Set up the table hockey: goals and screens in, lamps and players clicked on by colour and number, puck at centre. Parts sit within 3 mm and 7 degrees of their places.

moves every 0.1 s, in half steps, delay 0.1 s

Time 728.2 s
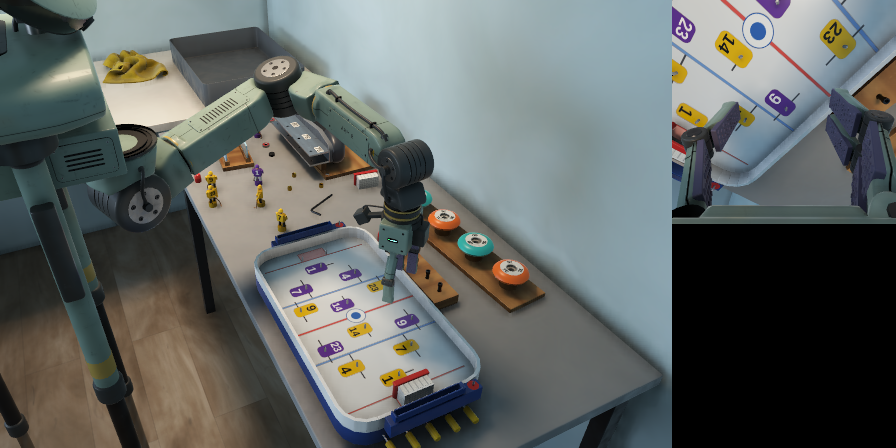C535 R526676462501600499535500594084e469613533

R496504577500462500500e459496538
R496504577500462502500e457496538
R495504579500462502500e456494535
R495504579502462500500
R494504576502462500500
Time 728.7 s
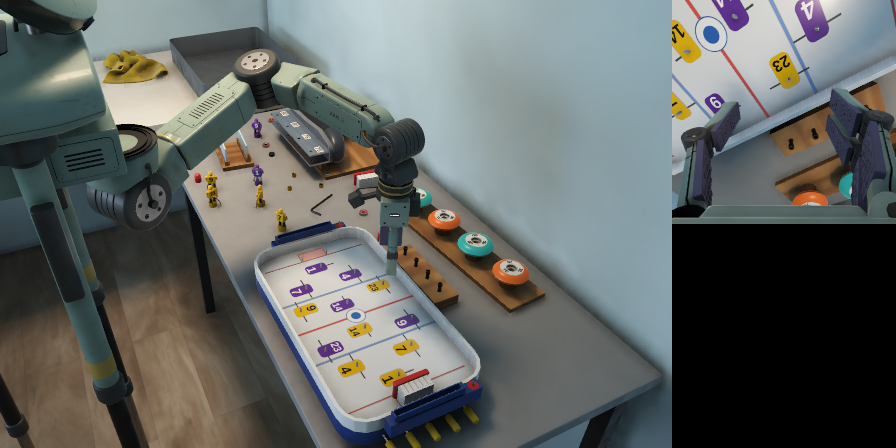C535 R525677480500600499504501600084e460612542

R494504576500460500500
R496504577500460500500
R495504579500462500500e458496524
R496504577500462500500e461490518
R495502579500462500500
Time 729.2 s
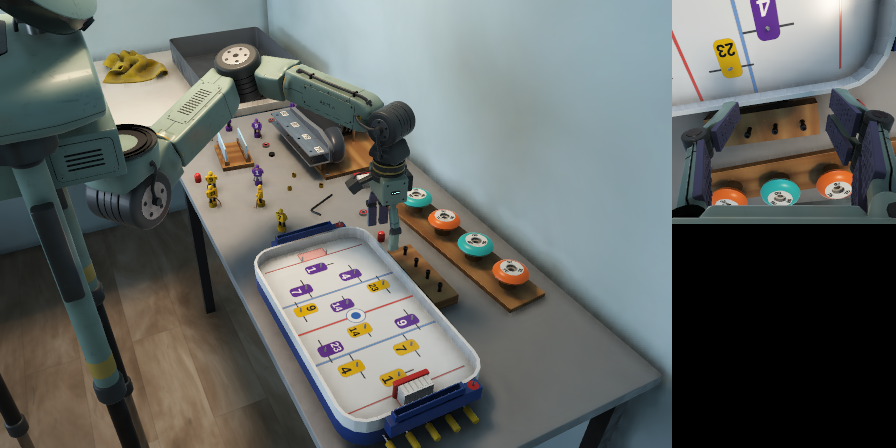C535 R524678500500600499470501595084e449612549

R495504579500462500500
R495504579502460500500
R496504577502462500500e469496512
R496504577500462500500e471496510
R496504577500462500500e471498510
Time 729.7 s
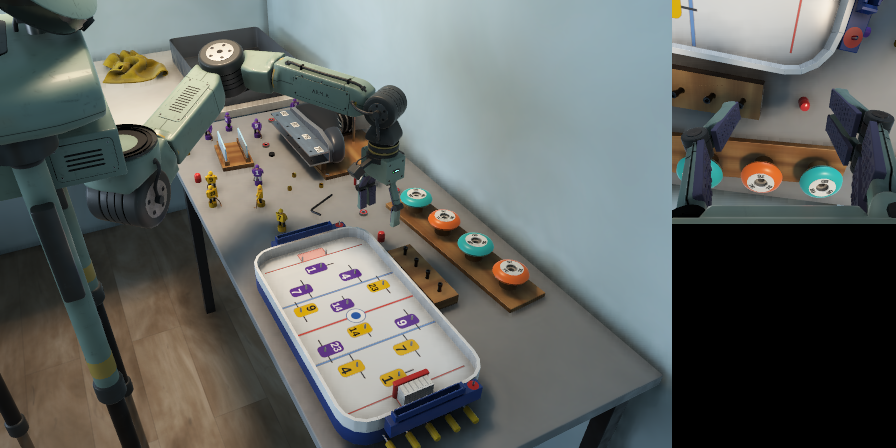C535 R523679520501600500439501579084e439612554

R495504579500462500500e476498509
R496504577500462500500
R496502577500460500500
R494504576502462500500
R493504578502462500500
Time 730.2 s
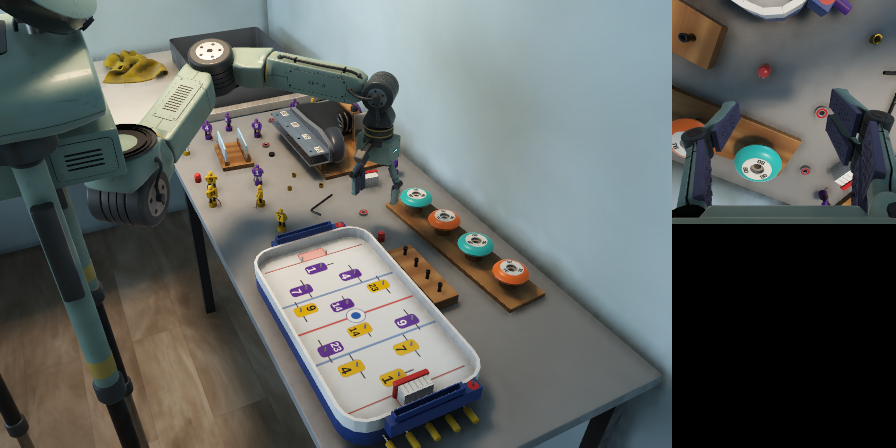C535 R522680540501600499415501553084e433612556

R495504579500462500500e489502504
R496504577500460500500e491500502
R496504577502462500500e493502503
R496504577500462500500e497508503
R495504579500460500500e500506502
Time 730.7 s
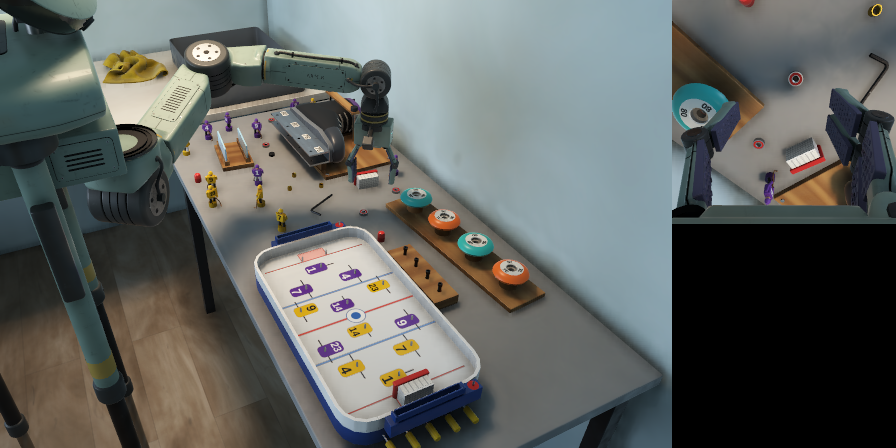C535 R520681560500600499402500521084e430613558

R495504579502462500500
R496502577502462500500
R495508579500462500500
R495516581500460498500
R495526579502464500500e517518497
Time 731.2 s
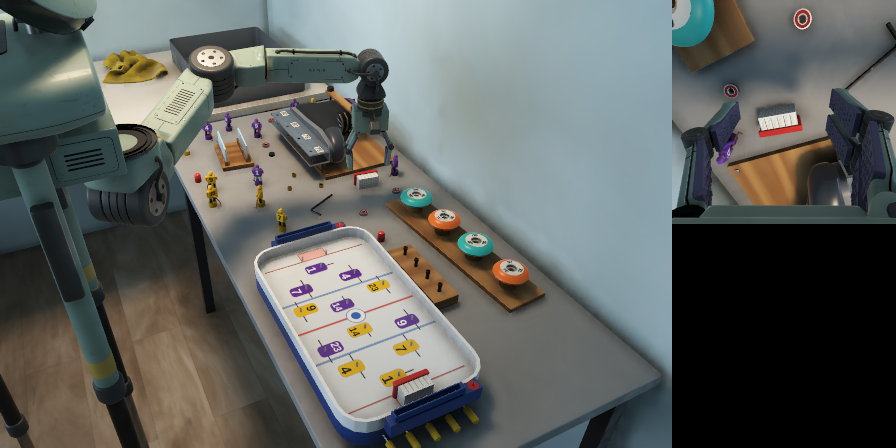C535 R519683583500600499402500483084e432618558

R497540569502474500500
R497548551502486500500
R498546528
R499534512
R502516502500500498500
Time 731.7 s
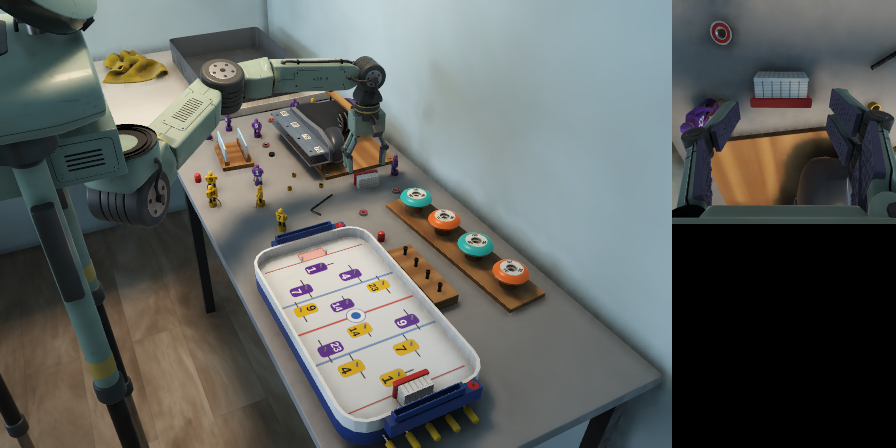C535 R519693594500600499405500470084e436624558

hold
hold
hold
R502510500
R502522500502500502500
R502532502
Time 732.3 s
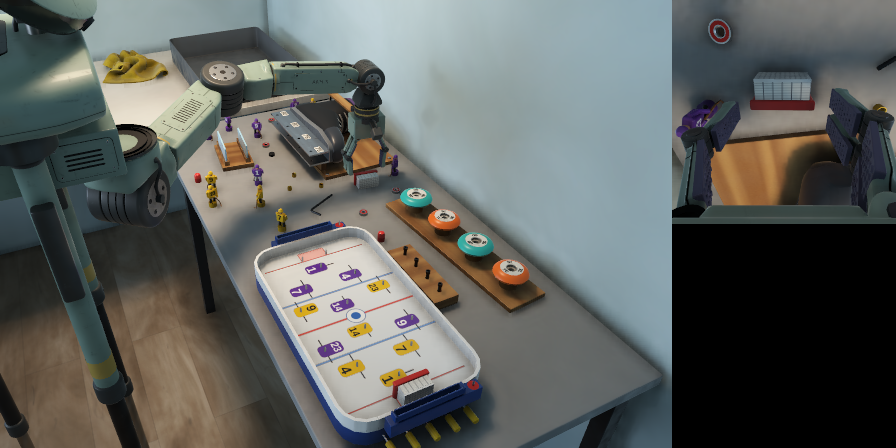C535 R519694595501600500405501470084e436625559

R502532502
R500524502
R500514500
R500506500
hold
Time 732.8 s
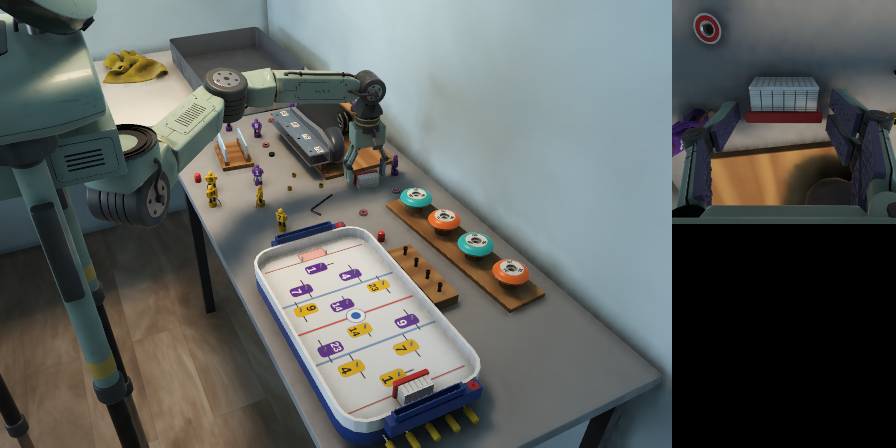C535 R519701595500600500405500470084e437629559

hold
R500500500500500500460
R500500500500500500460
R500500500500500500460
R500500500500500500460
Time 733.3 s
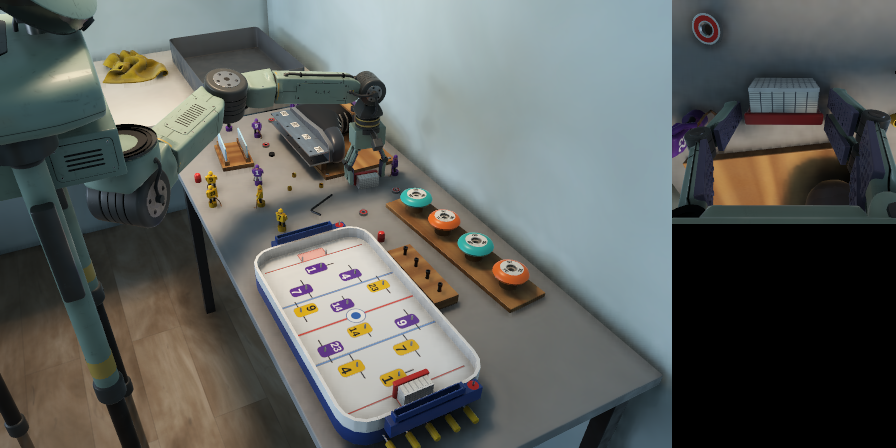C535 R519701595500600500405500470074e437629559

R500500500500500500460
R500500500500500500460
R500500500500500500490
R500500500500500500490
R500496500500500500490
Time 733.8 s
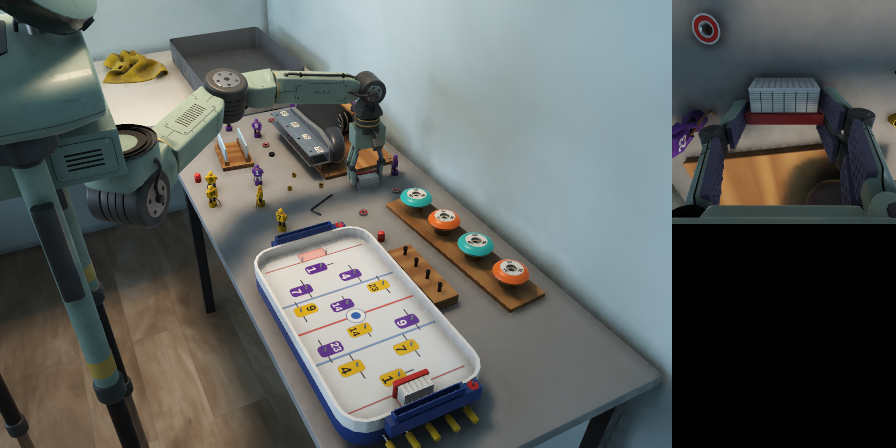C535 R519701595500600500405500470066e437629559

R500480500e497484497
R499458496500502500500e497472497
R495442487500510500500e488466499
R493438476500520500500e480462500
R490448471500530500500
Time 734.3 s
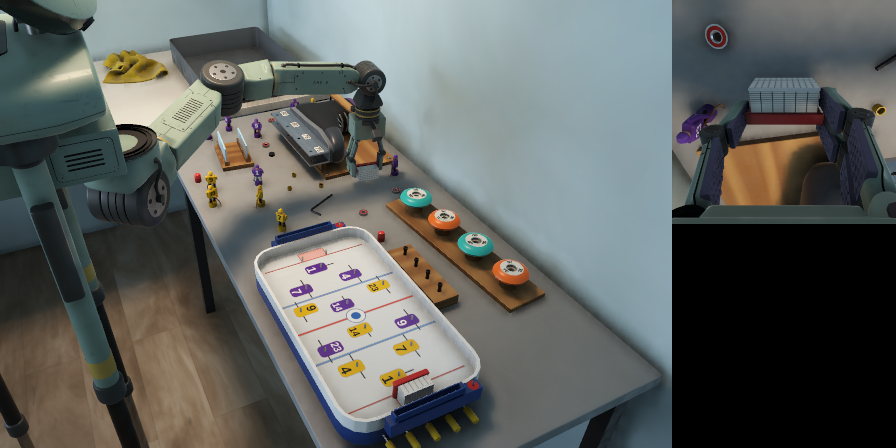C535 R518693593500600501403500474066e436625558

R489462467500536502500
R487474466498538502500
R490476463498540500500
R488482463498538500500
R488484461500538500500e477482501
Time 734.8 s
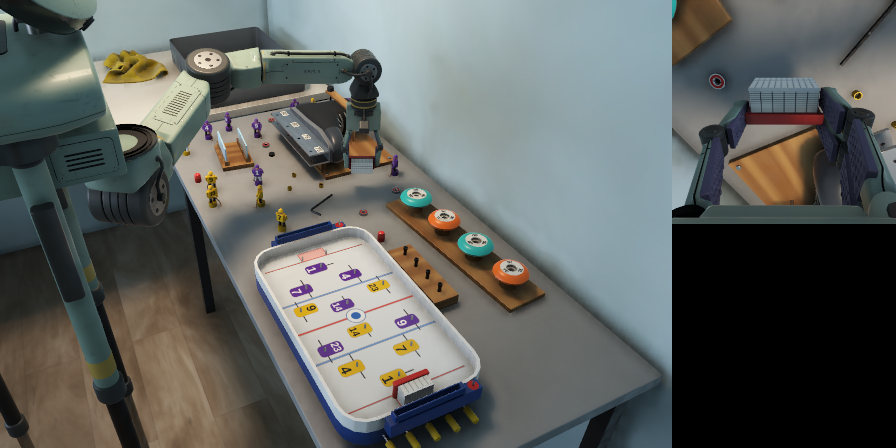C535 R515684584500600501400500507066e429618559

R486486462500538502500e480482500
R486488460500538502500e480486500
R486492460498538500500e481490502
R486492458498538500500e479490502
R486492460500538500500
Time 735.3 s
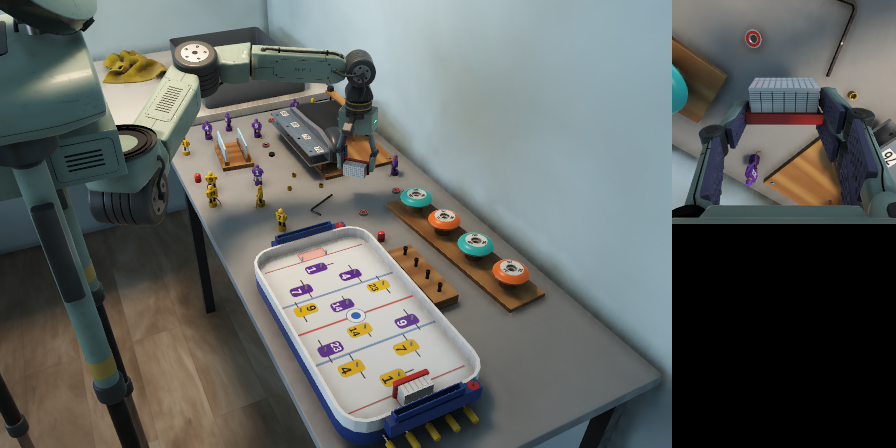C535 R512681574500600500408500540066e423614560

R486492460500538502500
R486494458498538502500
R486494458498536502500
R486494458500538500500
R486494460500538500500e488492499
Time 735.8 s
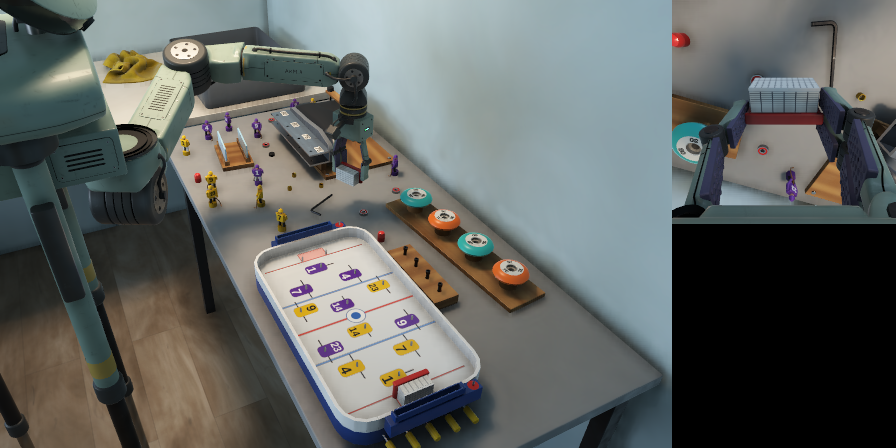C535 R508679563500600500427500568066e418613560

R484494458500538500500
R486494458500538500500
R486494458498538502500
R486494460498538502500
R486494460500538500500e490496500
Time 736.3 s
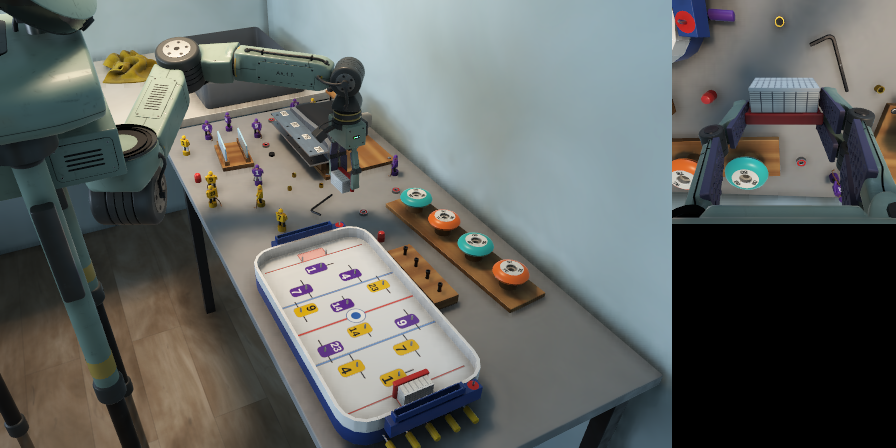C535 R504677552500600500458500591066e414613561

R486494458500538500500e488494499
R486494458500538500500e496498499
R486494458500538502500e494502501
R486494460498538502500e496502501
R486494460498538500500e496502501
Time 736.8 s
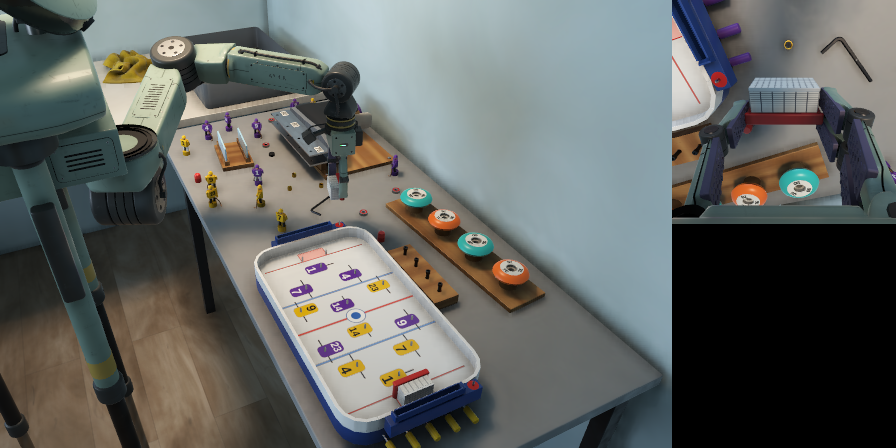C535 R501676542500600501488499599066e412612560

R484494460500538500500e496502501
R484494458500538500500e498502500
R487494456500538502500e502502500
R486494458500538502500e502502500
R486494460500538500500e502502500
